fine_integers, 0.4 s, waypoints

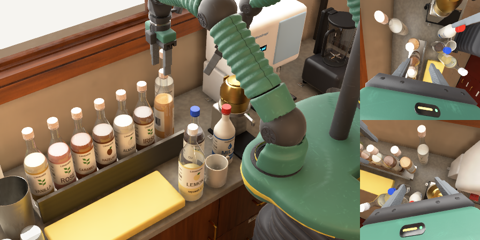R 550 4 362, 36 20 -91, 49 -87 0, 92. L 605 179 388, -1 0 -100, -100 4 1, 60. Base. Camera -504 919 1293, 61 -45 -65, -59 -81 1
54981,398,36244,-28774,-7612,-6142,9200,60508,17934,38807,21795,-22592,-73,6013,0,0,0

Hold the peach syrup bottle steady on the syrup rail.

60396,7929,28262,-25703,-10366,-8623,9200,64481,14975,36750,11992,-29023,5,6012,3,-19,0
